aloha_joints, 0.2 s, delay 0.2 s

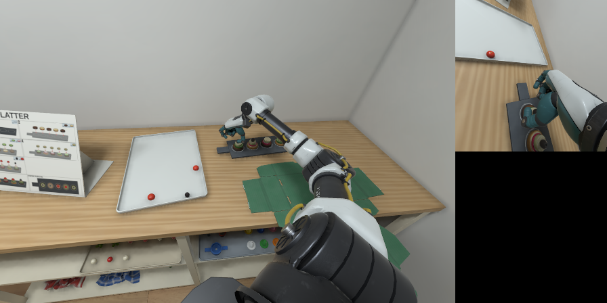R joints 18 65 86 77 -69 -22, 478 -545 85, 0 0 -100, 95 30 0, 31, tips 16 15 107, 16 79 107, 6 44 74, -10 40 65, -21 39 59. Torso joints 338. Base. Head -46 40. Camera 70 -68 586, 50 -55 -67, -72 -69 3
[0.306, 1.129, 1.505, 1.343, -1.204, -0.387, 0.32, 0.016, 0.015, 0.107, 0.016, 0.079, 0.107, 0.006, 0.044, 0.074, -0.010, 0.040, 0.065, -0.021, 0.039, 0.059, 0.338, 0.000, 0.000, 0.000, -0.809, 0.701]

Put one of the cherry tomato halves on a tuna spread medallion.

[0.377, 0.907, 1.714, 1.116, -1.370, -0.264, 0.32, 0.016, 0.015, 0.107, 0.016, 0.078, 0.107, 0.007, 0.044, 0.074, -0.010, 0.040, 0.065, -0.021, 0.039, 0.059, 0.338, 0.000, 0.000, 0.000, -0.808, 0.701]
